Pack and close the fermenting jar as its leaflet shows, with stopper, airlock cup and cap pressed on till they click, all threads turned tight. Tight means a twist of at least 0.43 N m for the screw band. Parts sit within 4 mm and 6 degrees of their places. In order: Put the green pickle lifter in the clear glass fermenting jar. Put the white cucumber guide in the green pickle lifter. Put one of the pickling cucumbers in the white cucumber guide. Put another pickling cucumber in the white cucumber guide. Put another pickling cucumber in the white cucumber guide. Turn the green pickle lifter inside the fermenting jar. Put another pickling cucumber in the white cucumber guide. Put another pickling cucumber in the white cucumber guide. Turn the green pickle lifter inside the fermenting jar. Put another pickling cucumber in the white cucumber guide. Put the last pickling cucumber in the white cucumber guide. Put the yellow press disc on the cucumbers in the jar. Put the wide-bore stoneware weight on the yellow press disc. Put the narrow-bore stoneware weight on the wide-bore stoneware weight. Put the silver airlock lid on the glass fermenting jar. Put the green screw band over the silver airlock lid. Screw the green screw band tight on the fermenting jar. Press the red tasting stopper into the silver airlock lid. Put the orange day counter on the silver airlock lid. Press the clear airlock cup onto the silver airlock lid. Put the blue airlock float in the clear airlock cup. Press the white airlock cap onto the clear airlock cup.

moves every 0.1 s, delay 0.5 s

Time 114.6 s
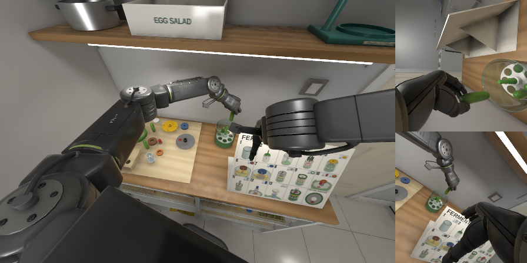C550 R543581307500600500540500591080t513490603i518589604m503590605r489590602l476588586e594503253 L546613381533581548420497560015t512475604i520446605m505449605r491465550l482466545e456565332 E524549

Lt501496499l501500500
hold
L500505498499500500500m500502499
L501515498496500501500t500496499i499502499r500500501
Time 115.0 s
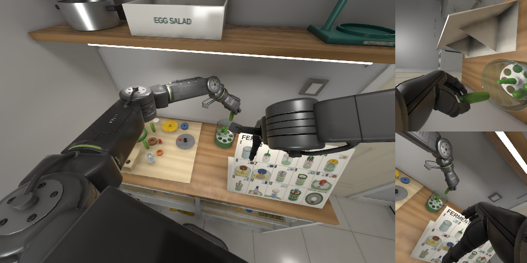C550 R543581307500600500540500591080t513490603i518589604m503590605r489590602l476588586e594503253 L546613381533581548420497560014t512474604i520447606m505449605r491465550l482466546e455565332 E524549

L501530498495501501500l500500501
L501546498
L500558498t500495499
L500564498499500501500t501494499i500503499e524534487
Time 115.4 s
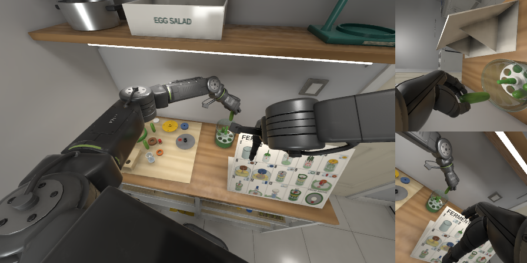C550 R543581307500600500540500591080t513490603i518589604m503590605r489590602l476588586e594503253 L545613381533581548420497560014t513475604i520447606m505449605r491465550l482466545e455565331 E524549

L499561497r500500499l500500499e525531487
L499552497
L499540497m500503499
L499528498
